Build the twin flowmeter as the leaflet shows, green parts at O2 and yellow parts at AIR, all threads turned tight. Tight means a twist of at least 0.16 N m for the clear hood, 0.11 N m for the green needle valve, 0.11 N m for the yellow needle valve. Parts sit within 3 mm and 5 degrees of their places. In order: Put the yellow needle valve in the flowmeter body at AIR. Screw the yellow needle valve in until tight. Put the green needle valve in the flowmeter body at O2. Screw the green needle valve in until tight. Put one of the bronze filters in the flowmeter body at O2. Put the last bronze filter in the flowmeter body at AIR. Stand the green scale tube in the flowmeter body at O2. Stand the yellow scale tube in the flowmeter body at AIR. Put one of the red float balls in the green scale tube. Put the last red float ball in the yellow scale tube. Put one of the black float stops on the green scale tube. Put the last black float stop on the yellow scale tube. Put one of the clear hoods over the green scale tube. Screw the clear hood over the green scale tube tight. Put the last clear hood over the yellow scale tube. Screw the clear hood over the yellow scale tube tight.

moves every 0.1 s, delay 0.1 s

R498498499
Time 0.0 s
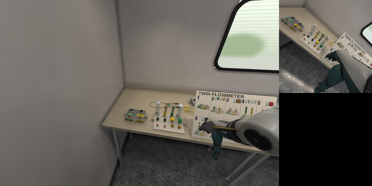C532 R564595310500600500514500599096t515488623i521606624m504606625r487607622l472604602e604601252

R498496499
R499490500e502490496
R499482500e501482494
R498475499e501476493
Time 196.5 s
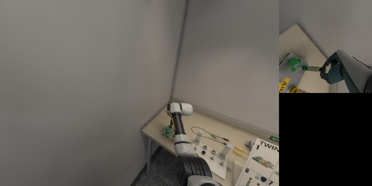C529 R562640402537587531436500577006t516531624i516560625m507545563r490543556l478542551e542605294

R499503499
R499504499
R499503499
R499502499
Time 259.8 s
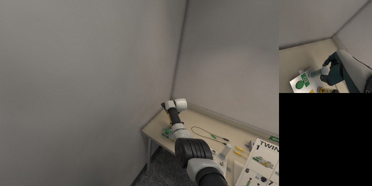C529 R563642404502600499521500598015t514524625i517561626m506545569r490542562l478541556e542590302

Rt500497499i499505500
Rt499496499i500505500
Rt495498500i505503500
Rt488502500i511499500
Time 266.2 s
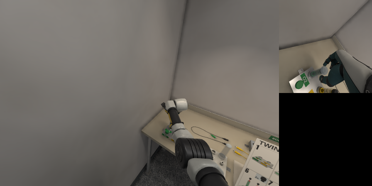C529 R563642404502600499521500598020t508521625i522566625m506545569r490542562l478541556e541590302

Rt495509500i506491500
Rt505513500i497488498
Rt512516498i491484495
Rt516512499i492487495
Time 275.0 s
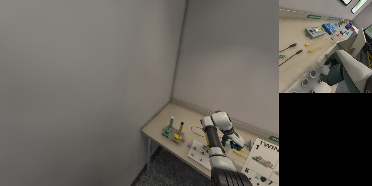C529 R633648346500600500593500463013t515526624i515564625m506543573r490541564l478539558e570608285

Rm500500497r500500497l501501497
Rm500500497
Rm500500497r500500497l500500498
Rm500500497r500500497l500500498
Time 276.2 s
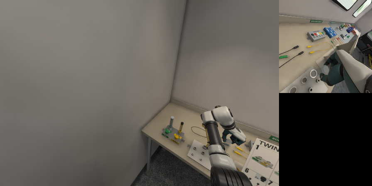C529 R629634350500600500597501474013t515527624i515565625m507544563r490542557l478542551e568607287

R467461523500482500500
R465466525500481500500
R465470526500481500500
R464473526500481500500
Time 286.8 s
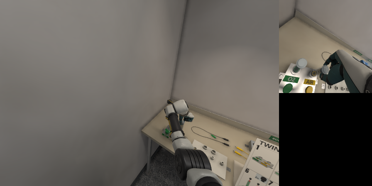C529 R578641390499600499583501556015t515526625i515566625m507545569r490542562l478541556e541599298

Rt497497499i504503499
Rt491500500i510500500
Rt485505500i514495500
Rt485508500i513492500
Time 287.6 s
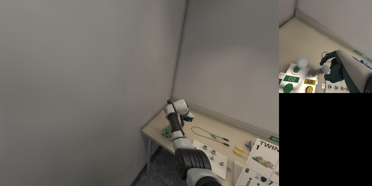C529 R578641390499600499583502556004t500532624i530558624m507545569r490542562l478541556e541599298

Rt514511499i493489496
Rt514511498i493489495
Rt515512497
Rt515513496i493488494
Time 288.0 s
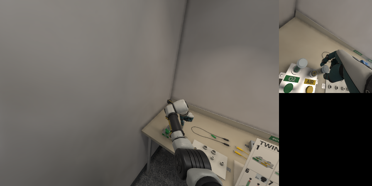C529 R578641390499600499583501556007t503531624i527559625m507545569r490542562l478541556e542599298

Rt515515495i493487494
Ri493486494
Rt513518494i495485494
Ri497484494
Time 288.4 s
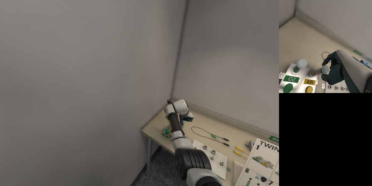C529 R578641390499600499583501556013t511527625i520563625m507545569r490542562l478541556e541599298

hold
Rt501498499i498503500
Rt499496499i499505500
Rt497496500i501505500
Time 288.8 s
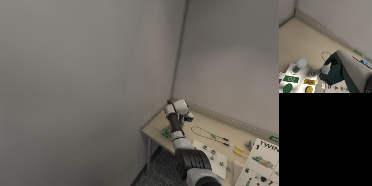C529 R578641390499600499583501556015t516526624i515566625m507545569r490542562l478541556e541599298

Rt492498500i507501500
Rt487503500i513497500
Rt485507500i515493500
Rt490509500i510492500
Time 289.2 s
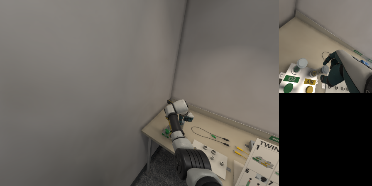C529 R578641390499600499583501556017t505524624i525567625m507545569r490542562l478541556e541599298

Rt499511500i501490499
Rt508514499i493486496
Rt513516497i491484494
Rt515511499i493488496
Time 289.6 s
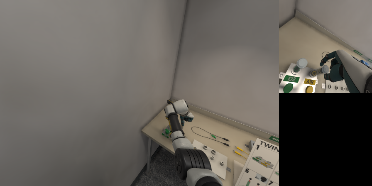C529 R578641390499600499583502556004t500533624i529558625m507545569r490542562l478541556e541599298

Rt514511498
Rt514511498i493488495
Rt514513496i492488494
Rt514514496
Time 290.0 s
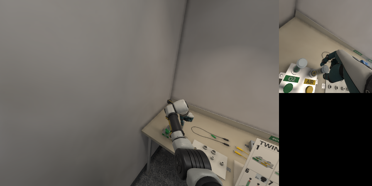C529 R578641390499600499583501556007t504530625i527559625m507545569r490542562l478541556e541599298

Rt514516495i493487494
Rt513518494
Rt512519494i496484494
hold
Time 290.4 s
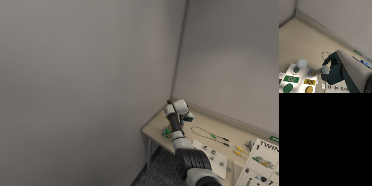C529 R578641390499600499583501556013t513527625i519564625m507545569r490542562l478541556e541599298

Rt501499499i497501499
Rt499496499i499504500
Rt498496499i500505500
Rt495498500i505503500
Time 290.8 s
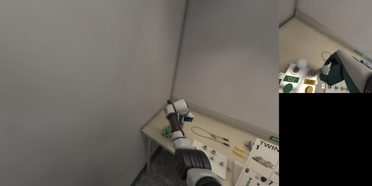C529 R578641390499600499583501556017t515524624i515567625m507545569r490542562l478541556e541599298

Rt489501500i511499500
Rt485506500i515494500
Rt486508500i512492500
Rt495509500i505491499
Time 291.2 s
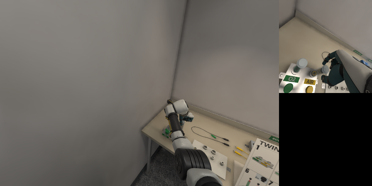C529 R578641390499600499583501556015t502526624i528566625m507545569r490542562l478541556e541599298

Rt505513499i496488497
Rt513516498i492484495
Rt515511499i492488496
Rt515511499
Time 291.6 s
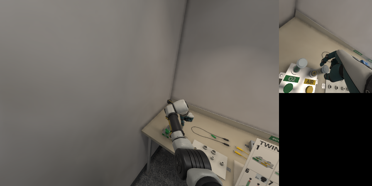C529 R578641390499600499583502556004t501533624i530558624m507545569r490542562l478541556e541599298

Rt514511498i493488495
Rt514513497i494488495
Rt514514496i494487494
Rt514516495i493487494
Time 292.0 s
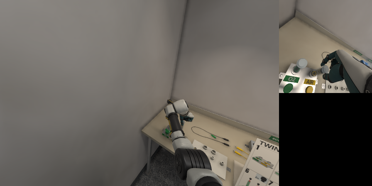C529 R578641390499600499583501556009t505529625i526560625m507545569r490542562l478541556e541599298

Rt514517494
Ri495485494
Rt510519494
Rt503500499i496501499
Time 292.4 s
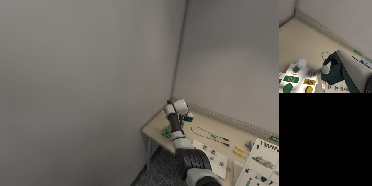C529 R578641390499600499583501556013t513527625i518564625m507545569r490542562l478541556e541599298

Rt501498499i498503500
Rt500496499i499505500
Rt498497500i503503500
Rt491499500i508500500
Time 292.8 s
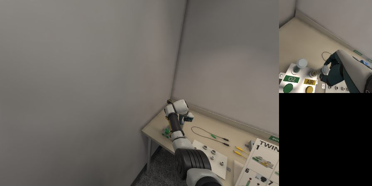C529 R578641390499600499583501556018t515524624i515568625m507545569r490542562l478541556e541599298

Rt486504500i514496500
Rt485508500i514493500
Rt491509500i508492499
Rt501511500i499489498
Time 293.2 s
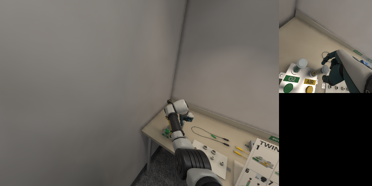C529 R578641390499600499583501556012t499528624i531564625m507545569r490542562l478541556e541599298

Rt510515499i492485496
Rt513516498i491484495
Rt515511499i493488496
Rt515511498
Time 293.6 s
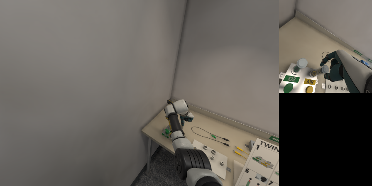C529 R578641390499600499583501556004t500533624i528558625m507545569r490542562l478541556e542599298

Rt515512497
Rt515514496i494488494
Rt515515495i493487493
Ri492487494
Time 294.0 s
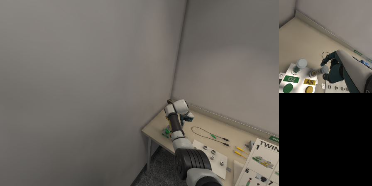C529 R578641390499600499583501556009t506529625i526561625m507545569r490542562l478541556e541599298

Rt513517494
Rt511519494i496484494
Rt509519494
Rt501499499i498502500
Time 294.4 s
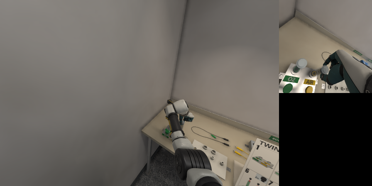C529 R578641390499600499583501556013t515527625i516564625m507545569r490542562l478541556e541599298

Rt499496499i500505500
Rt498496499i501505500
Rt493498500i506502500
Rt487502500i511498500
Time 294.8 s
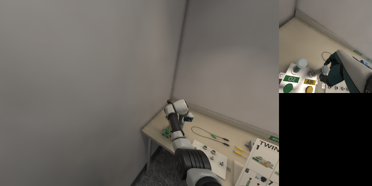C529 R578641390499600499583501556019t515523624i516569625m507545569r490542562l478541556e541599298

Rt484506500i514494500
Rt488509500i511492500
Rt498510500i504491499
Rt507514499i495487497
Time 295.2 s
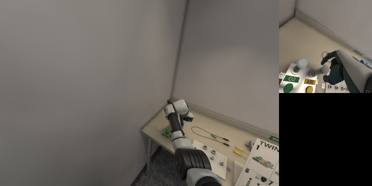C529 R578641390499600499583502556010t498529624i531563625m507545569r490542562l478541556e541599298

Rt513516498i491484495
Rt515511499i493488496
hold
Rt515511498i494488495
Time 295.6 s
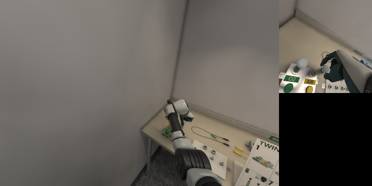C529 R578641390499600499583501556005t502532625i528559625m507545569r490542562l478541556e542599298

Rt514513496i493488494
Rt514514496
Rt514516495i493486494
Rt513517494
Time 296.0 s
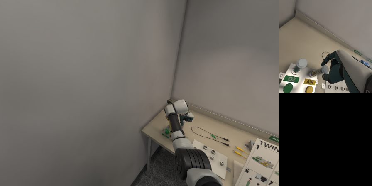C529 R578641390499600499583501556010t506528625i524562625m507545569r490542562l478541556e541599298

Rt513518494i495485494
hold
Rt503500499i496501499
Rt501497500i498504500
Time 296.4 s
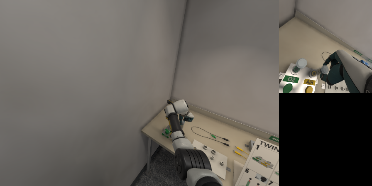C529 R578641390499600499583501556013t515527625i517564625m507545569r490542562l478541556e541599298

Rt500496500i499505500
Rt496497500i503503500
Rt490500500i509500500
Rt485505500i514495500
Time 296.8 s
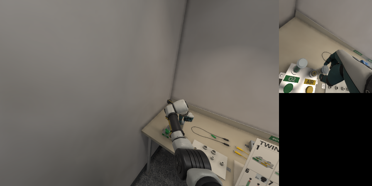C529 R578641390499600499583501556020t513523624i517569625m507545569r490542562l478541556e541599298

Rt486508500i514492500
Rt493509499i507491499
Rt504512499i498488498
Rt512516498i492485495
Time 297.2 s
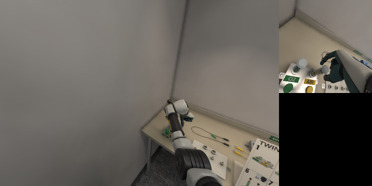C529 R578641390499600499583501556007t498531624i532560625m507545569r490542562l478541556e541599298

Rt513516498i491485495
Rt514511499i493488496
Rt514511498i493489495
Rt515512497
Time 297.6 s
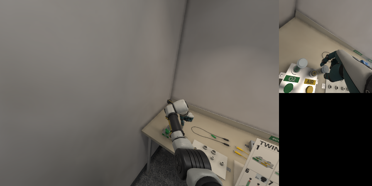C529 R578641390499600499583501556005t502532625i528559625m507545569r490542562l478541556e542599298

Rt515513496i493488494
Rt514515495i493487494
Rt514516495
Rt512518494i495485494
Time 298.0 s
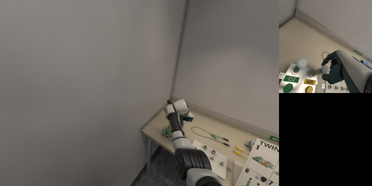C529 R578641390499600499583501556012t509527625i522563625m507545569r490542562l478541556e541599298

Rt510519494
hold
Rt500498499i498502500
Rt499495499i499505500
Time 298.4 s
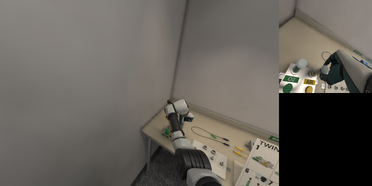C529 R578641390499600499583501556013t516527625i516565625m507545569r490542562l478541556e541599298

Rt497496499i501505500
Rt492499500i507502500
Rt487503500i513497500
Rt485507500i515493500
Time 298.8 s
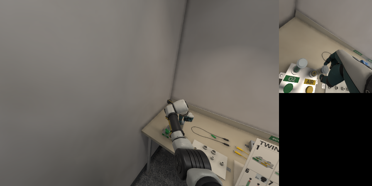C529 R578641390499600499583501556019t510523624i520569625m507545569r490542562l478541556e541599298

Rt490508500i510492500
Rt499511500i501490499
Rt509515499i494486496
Rt513516497i491483494
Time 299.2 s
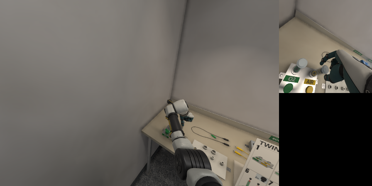C529 R578641390499600499583502556005t499532624i530559625m507545569r490542562l478541556e541599298

Rt515511499i493488496
Ri493488495
Rt515511498i493488495
Rt514513496i493488494
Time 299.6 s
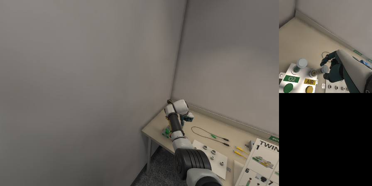C529 R578641390499600499583501556006t503531625i528559625m507545569r490542562l478541556e542599298

Rt514514495i492487493
Rt514516495i493486494
Rt513517494i494485494
Rt512519494i497484494
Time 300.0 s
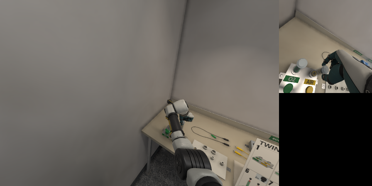C529 R578641390499600499583501556012t510527625i520563625m507545569r490542562l478541556e541599298

hold
Rt501500500i498501500
Rt499496499i499504500
Ri500505500
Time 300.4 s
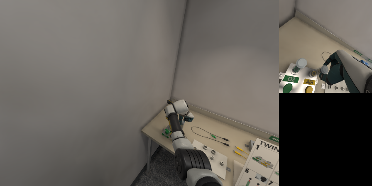C529 R578641390499600499583501556015t516526625i515566625m507545569r490542562l478541556e541599298

Rt495497499i504503499
Rt489501500i511499500
Rt484506500i514494500
Rt486508500i513492500
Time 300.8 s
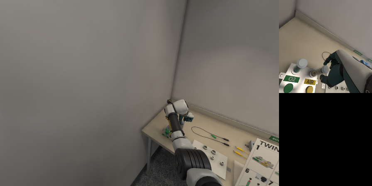C529 R578641390499600499583501556019t508523624i523568625m507545569r490542562l478541556e541599298

Rt495510500i505491499
Rt506513499i496488497
Rt513516498i491484495
Rt515511499
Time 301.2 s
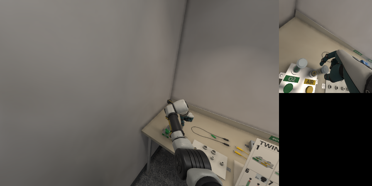C529 R578641390499600499583502556004t500533624i530558624m507545569r490542562l478541556e541599298

Ri493488496
Rt514511498
Rt514512497i493488495
Rt514514496i493487494
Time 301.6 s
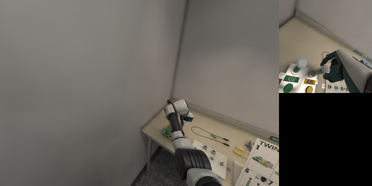C529 R578641390499600499583501556007t503531625i527559625m507545569r490542562l478541556e541599298

Rt515515495i493487494
Ri494486494
Rt513518494i495485494
hold
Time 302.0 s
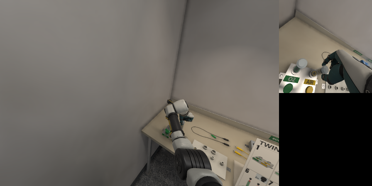C529 R578641390499600499583501556013t511527625i520563625m507545569r490542562l478541556e541599298

Rt503500499i496501499
Rt501498499i498503499
Rt500496500i499505500
Rt498497500i502503500
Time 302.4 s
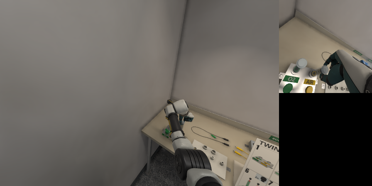C529 R578642390499600499583501556016t515525624i515567625m507545569r490542562l478541556e541599298

Rt491499500i508500500
Rt486504500i513496500
Rt485508500i514493500
Rt491509500i508492500
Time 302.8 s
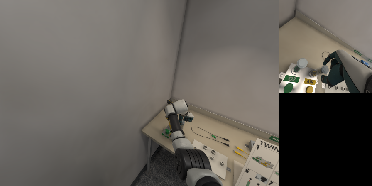C529 R578641390499600499583501556016t504525624i526567625m507545569r490542562l478541556e541599298

Rt502511499i500489498
Rt510515498i493485496
Rt513516497i491484494
Rt515511499i493488496
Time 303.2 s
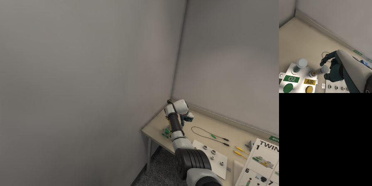C529 R578641390499600499583502556004t500533624i530558624m507545569r490542562l478541556e541599298

hold
Rt515511498i493488495
Rt514513496i492488494
Rt514514495
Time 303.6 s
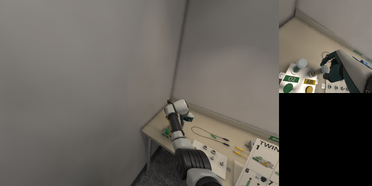C529 R578641390499600499583501556008t504530625i527560625m507545569r490542562l478541556e541599298

Rt514516494i494486493
Rt513518494i495485494
hold
Rt509519494
